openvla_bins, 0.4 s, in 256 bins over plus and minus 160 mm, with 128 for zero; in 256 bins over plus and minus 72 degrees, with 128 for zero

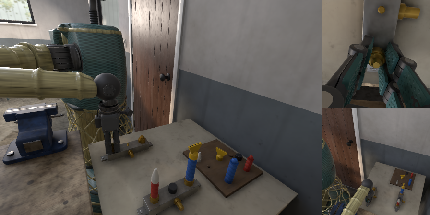R -184 145 583, -5 91 41, 32 41 -86, 19. Base. Camera 434, 5 -91 -41

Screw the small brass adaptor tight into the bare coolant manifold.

128 128 128 124 197 159 0 128 128 128
